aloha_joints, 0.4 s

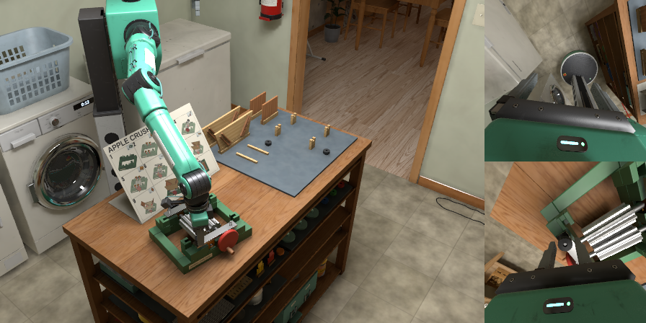R joints 53 96 -106 41 -44 61 111, 169 -962 109, 0 0 -100, -3 100 0, 38. L joints 109 68 -77 136 -63 105 -107, 352 278 429, -1 0 -100, 0 -100 0, 110. Torso joints 786. Base. Camera 69 -2018 1138, 18 80 -58, 98 -22 0
[1.898, 1.187, -1.351, 2.377, -1.091, 1.833, -1.873, 1.00, 0.928, 1.669, -1.846, 0.722, -0.759, 1.073, 1.939, 0.34, 0.786, 0.000, 0.000, 0.000]

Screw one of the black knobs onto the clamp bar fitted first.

[1.898, 1.187, -1.351, 2.377, -1.091, 1.832, -1.873, 1.00, 0.929, 1.665, -1.854, 0.713, -0.746, 1.075, 0.954, 0.34, 0.786, 0.000, 0.000, 0.000]
